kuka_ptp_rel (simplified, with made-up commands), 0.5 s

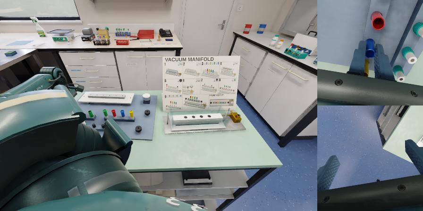R joints 151 25 -120 87 -38 97 -130, 397 -126 442, 0 0 -100, 0 100 0, 110. L joints 116 125 -109 75 -104 89 -93, 98 726 55, 0 0 -100, -72 -70 1, 15. Torso joints 476. Base. Head 47 40. Camera 87 63 514, 52 56 -64, 74 -68 0

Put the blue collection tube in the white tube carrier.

L: PTP_REL {A1 -3.48, A2 -0.67, A3 9.95, A4 7.52, A5 0.94, A6 8.91, A7 6.18}
L: GRIP(0.3)
